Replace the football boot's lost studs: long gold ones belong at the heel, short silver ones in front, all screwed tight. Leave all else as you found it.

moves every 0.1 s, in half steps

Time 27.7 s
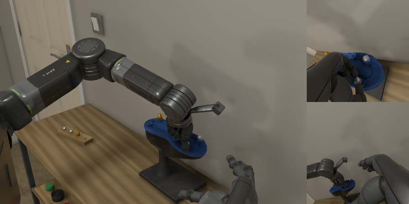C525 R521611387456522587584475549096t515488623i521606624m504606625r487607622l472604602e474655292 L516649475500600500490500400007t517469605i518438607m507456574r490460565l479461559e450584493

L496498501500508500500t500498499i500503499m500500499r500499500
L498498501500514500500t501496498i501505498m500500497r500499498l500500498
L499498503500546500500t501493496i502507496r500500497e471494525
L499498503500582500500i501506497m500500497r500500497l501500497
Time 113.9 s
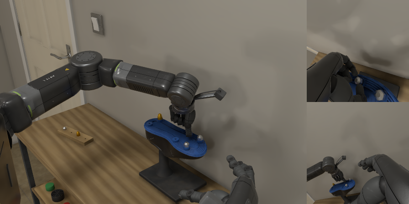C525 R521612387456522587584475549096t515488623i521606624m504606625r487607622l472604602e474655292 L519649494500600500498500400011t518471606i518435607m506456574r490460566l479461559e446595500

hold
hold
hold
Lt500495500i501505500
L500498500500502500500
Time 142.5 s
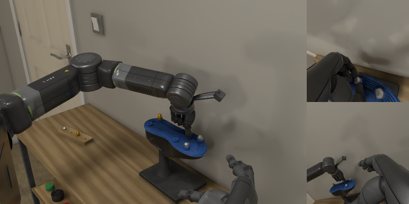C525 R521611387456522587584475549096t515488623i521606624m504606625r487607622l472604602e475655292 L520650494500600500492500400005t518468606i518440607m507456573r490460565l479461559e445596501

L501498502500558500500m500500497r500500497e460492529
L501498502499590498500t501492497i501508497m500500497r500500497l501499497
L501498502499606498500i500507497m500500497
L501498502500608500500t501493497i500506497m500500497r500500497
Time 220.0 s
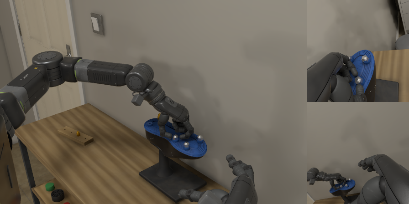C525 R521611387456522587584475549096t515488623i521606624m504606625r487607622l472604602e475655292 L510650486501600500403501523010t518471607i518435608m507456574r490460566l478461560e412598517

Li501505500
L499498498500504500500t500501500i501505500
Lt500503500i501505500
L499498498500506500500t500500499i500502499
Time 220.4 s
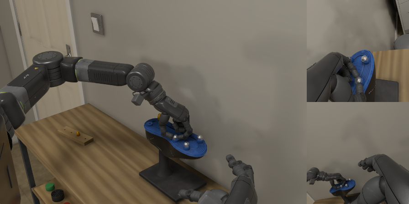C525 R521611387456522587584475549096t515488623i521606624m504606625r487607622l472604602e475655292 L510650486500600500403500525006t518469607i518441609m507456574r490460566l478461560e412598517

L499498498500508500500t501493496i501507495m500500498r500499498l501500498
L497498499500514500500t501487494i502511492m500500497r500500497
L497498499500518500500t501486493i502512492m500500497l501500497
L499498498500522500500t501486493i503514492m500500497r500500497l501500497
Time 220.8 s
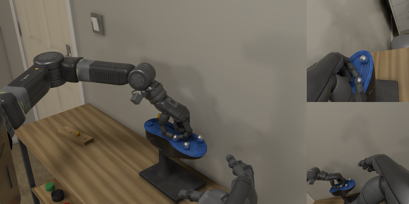C525 R521611387456522587584475549096t515488623i521606624m504606625r487607622l472604602e475655292 L510650486500600500406500533004t518468606i518441608m507456571r490460564l479461558e413599517

L499498496500526500500m500500497r500500497
L499498496500528500500t500486493i503515492m500500497r500500497l500500498
L499498496500524500500i503515491m500500497r500500497l500500498
L499500496500516500500
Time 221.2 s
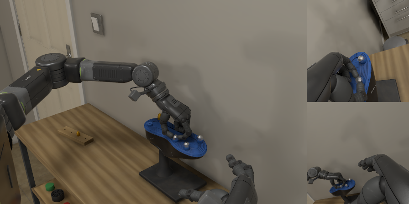C525 R521611387456522587584475549096t515488623i521606624m504606625r487607622l472604602e475655292 L510649486500600500413500549004t521468607i519441609m507456567r490460560l479461555e414600517

L496500495500510500500m500500497r500499497l500499498
L497496497500498500500
Lt496486492m500500497r500499498l500499498
hold
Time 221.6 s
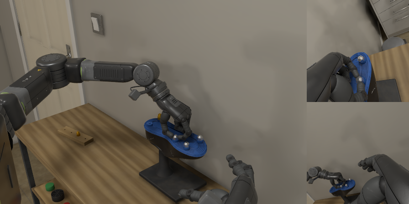C525 R521611387456522587584475549096t515488623i521606624m504606625r487607622l472604602e475655292 L510649487500600500413500549004t521468607i519441609m507456564r490459558l479460552e414600517

hold
Lm500499499r500499499l500499499
Lt497490495i501511494
Lt499497499i500504499m500500501
L499494496t500501500i500499500m500501501r500501501l500501501
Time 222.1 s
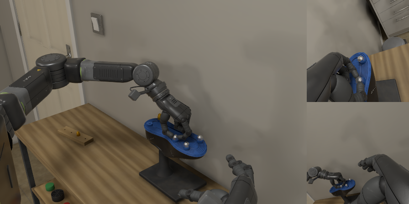C525 R521611387456522587584475549096t515488623i521606624m504606625r487607622l472604602e475655292 L510649486500600500413500549005t520468607i518441609m507456563r490458556l478459551e414600517

L499492498t501502500i501498500
L499490498t501503500i501497500
L497486499t500503500i500497500
L497482499t499506500i499493499m500500503r500500502l501500502
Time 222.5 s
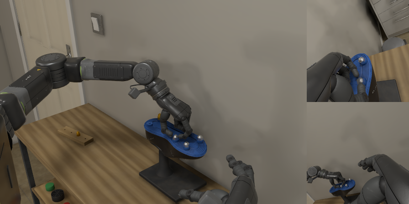C525 R521611387456522587584475549096t515488623i521606624m504606625r487607622l472604602e475655292 L510648486500600500413500550010t521471607i519437609m507456564r490459558l478460552e415599517

L497476499t497505500i498493499m500500506l500500503
L494470502t497503499m500500506r500500504l501501503
L477464519501498497500m499500506r500500504l501502503
L454460538502494495500m499500505l501502503
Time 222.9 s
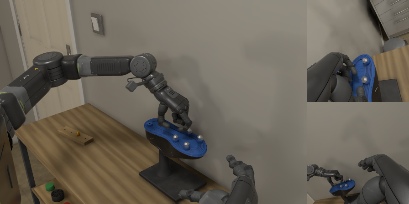C525 R521612387456522587584475549096t515488623i521606624m504606625r487607622l472604602e475655292 L508642489501600500413501549017t518475606i517431608m506456571r490460562l479461556e413598517

L431464557506486487500t499499500
L420470567512476479500m500500502r500500502l500500502
L411482572516466473500
L411492572518458468500r500500502
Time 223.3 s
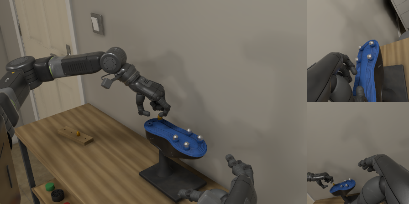C525 R521611387456522587584475549096t515488623i521606624m504606625r487607622l472604602e475655292 L492637503516598510406512532016t517475606i517431608m506457574r491460564l479462558e390602519

L412502570520454465500r500500502l500499501
L412508570520452465500
Re500500500 L414512569518452468500e376540457
L417518570514452474500e390538452
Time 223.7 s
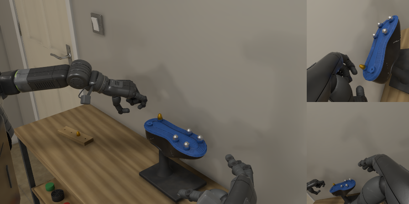C525 R521611387456522587584475549096t515488623i521606624m504606625r487607622l472604602e475655292 L475639518531590530405532503016t517474606i517431608m506457574r491460566l479461559e362609513

L419522569508454480500e410536451
L419528571502454487500e426536452
L424530572499454490500
L426534571497454491500
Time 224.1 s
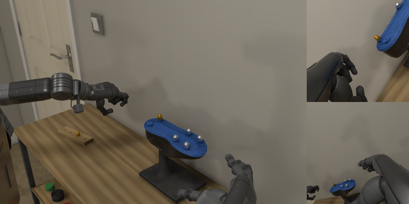C525 R521611387456522587584475549096t515488623i521606624m504606625r487607622l472604602e475655292 L459644533528587541413541474016t517474606i517431608m506457574r491460566l479461559e347616504

L426540571495454491500
L426542571495452491500e463540462
L427544569493454492500e475542466
L429548568488454491500e483544470
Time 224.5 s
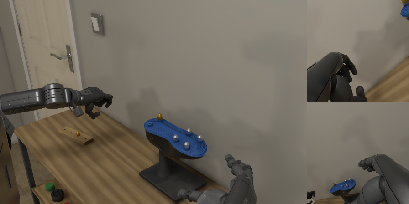C525 R521611387456522587584475549096t515488623i521606624m504606625r487607622l472604602e475655292 L443654548520587544429544446016t517474606i517431608m506457574r491460566l479461559e339624496

L429550570482452496500
L431552569472452499500
L434556570465452502500
L435560568461452503500e517498517
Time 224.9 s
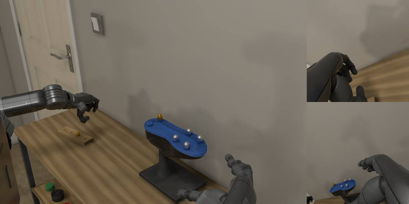C525 R520611387456522587584475549096t515488623i521606624m504606625r487607622l472604602e475655292 L428665561509595530452531418016t517474606i517431608m506457574r491460566l479461559e339627495

L437564567461454503500
L438566565461456503500
L443566561465462504500
L449564552474472505500
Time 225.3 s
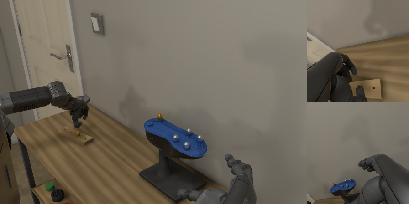C525 R521611387456522587584475549096t515488623i521606624m504606625r487607622l472604602e475655292 L415679573502600506478506403016t517474606i517431608m506457574r491460566l479461559e344625500

L456556543484482504500e521500516
L463548534492492503500e513506508
L475534524
L484522514
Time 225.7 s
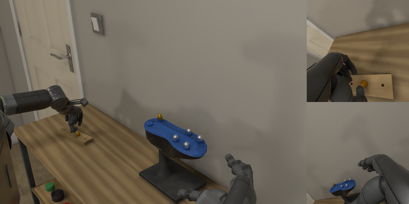C525 R521611387456522587584475549096t515488623i521606624m504606625r487607622l472604602e475655292 L408689580500600500483500401016t517474606i517431608m506457574r491460566l479461559e347625502

L494510506
hold
hold
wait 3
L503496497
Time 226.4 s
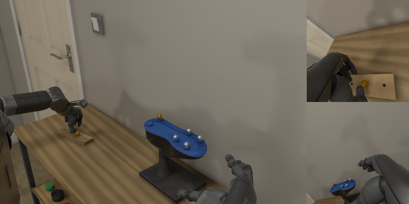C525 R521611387456522587584475549096t515488623i521606624m504606625r487607622l472604602e475655292 L408690580500600500483500401016t517474606i517431608m506457574r491460566l479461559e348625502

hold
L504496499
hold
hold
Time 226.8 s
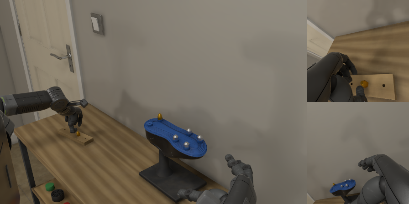C525 R521611387456522587584475549096t515488623i521606624m504606625r487607622l472604602e475655292 L408689580500600500483500401016t517474606i517431608m506457574r491460566l479461559e348625502

L501500497
L499508498500498500500
L499518498
L499526498498498501500
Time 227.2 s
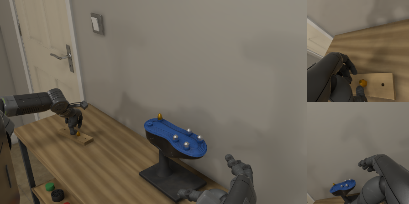C525 R521611387456522587584475549096t515488623i521606624m504606625r487607622l472604602e475655292 L408692580500600500484500401016t517474606i517431608m506457574r491460566l479461559e348625502

L501528497
L502524499
L502518499
L501510497
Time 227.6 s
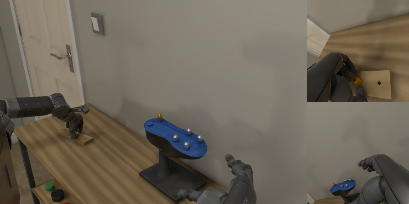C525 R521611387456522587584475549096t515488623i521606624m504606625r487607622l472604602e475655292 L408697580500600499484499401016t517474606i517431608m506457574r491460566l479461559e350626503

L501506497
hold
Li500501500
L499500498500500500500
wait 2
Lt500495500i500505500
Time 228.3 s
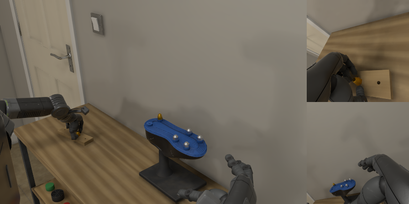C525 R521611387456522587584475549096t515488623i521606624m504606625r487607622l472604602e475655292 L408698580500600500484500401015t517474606i517432607m506457574r491460566l479461559e350626503

L501500497
hold
Li500504501
Lt500499500i500504501
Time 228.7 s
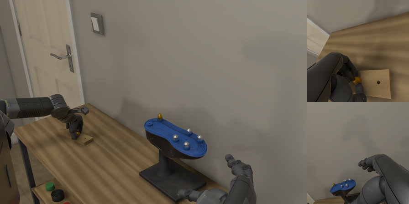C525 R521611387456522587584475549096t515488623i521606624m504606625r487607622l472604602e475655292 L408698580500600500484500401008t517469606i518436607m506457574r491460566l479461559e350626503

Lt500499500i500504501
Lt500497500i500505500
Lt500500499i500501499
Lt501498498i501502498m500500498r499500498l500500499
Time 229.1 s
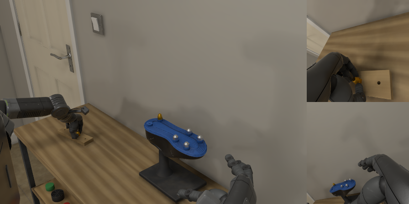C525 R521611387456522587584475549096t515488623i521606624m504606625r487607622l472604602e475655292 L408697580500600500484500401005t517468606i518440608m506457574r491460566l479461559e350626503

Lt501496497i501504497m500500497r500500497l501500497
Lt501496498m500500497
Lt500495499i500505499m500500497r500500497
Lm500500497r500500497l501500498
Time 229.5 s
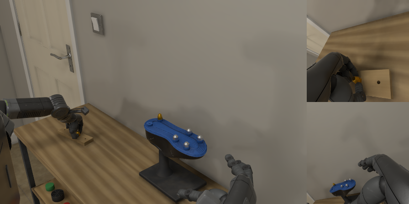C525 R521611387456522587584475549096t515488623i521606624m504606625r487607622l472604602e475655292 L408698580500600500484500401004t518467605i518440606m506457571r490460563l479461556e350626503

Lm500500497l500500498
Lm500500497r500500497l500500498
Lm500500497l500500498
L502496499m500500497r500499497l500499498
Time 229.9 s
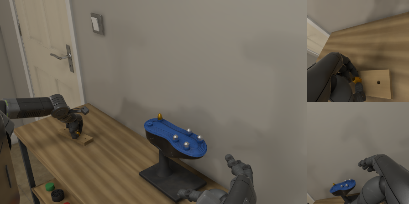C525 R521611387456522587584475549096t515488623i521606624m504606625r487607622l472604602e475655292 L408698580500600500484500401004t518467606i518440607m506456567r491460560l479461554e350626503

L502490499
L502482499m500499498l500499498
L503472497t500494497i501507497m500499498r499499498e494502496
L512456487502502499500e488502491
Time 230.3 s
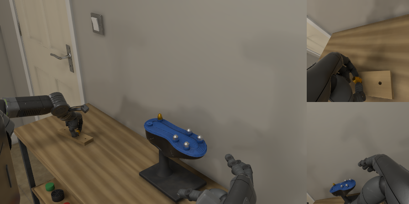C525 R521611387456522587584475549096t515488623i521606624m504606625r487607622l472604602e475655292 L408695580500600500484500401004t518467606i518440607m506456564r490459557l479460552e349626503

L527440475506504500500e486500490
L540424462518512498500r500498499l500499499e477502483
L548416455531520497500e466508472
L552412450541530496500e464514466
